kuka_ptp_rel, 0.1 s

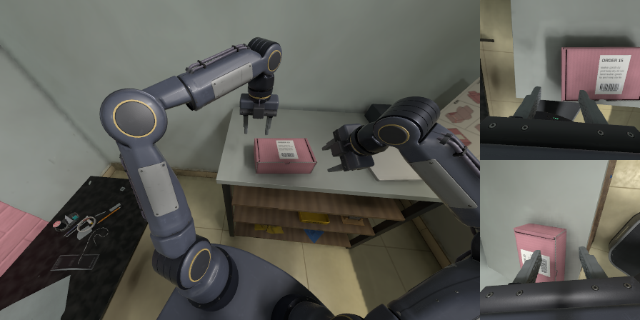R joints 27 54 105 94 -75 98 125, 467 -72 141, 37 24 -90, -76 -48 -44, 60. L joints 2 22 32 71 -30 98 47, 471 177 165, 2 0 -100, 35 -94 0, 61. Torso joints 278. Base. Camera 44 34 510, 60 29 -75, 43 -90 0

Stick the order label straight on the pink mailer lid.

END
